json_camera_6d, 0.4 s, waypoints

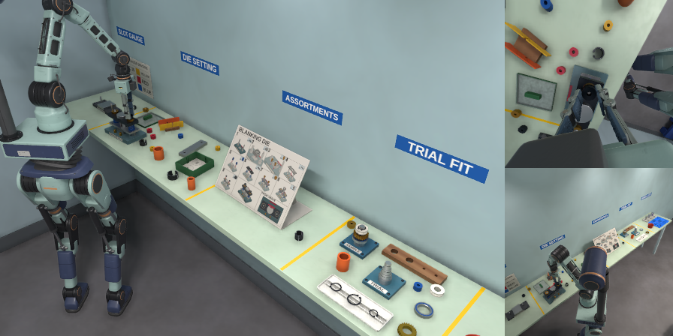R -605 -271 2201, 0 85 53, -18 52 -83, 31. Base. Camera 1089, 0 -85 -53
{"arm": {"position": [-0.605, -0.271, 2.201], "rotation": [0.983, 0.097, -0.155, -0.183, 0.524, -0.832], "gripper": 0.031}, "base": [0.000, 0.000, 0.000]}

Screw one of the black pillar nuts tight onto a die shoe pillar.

{"arm": {"position": [-0.605, -0.269, 2.200], "rotation": [0.523, 0.456, -0.720, -0.852, 0.280, -0.442], "gripper": 0.001}, "base": [0.000, 0.000, 0.000]}
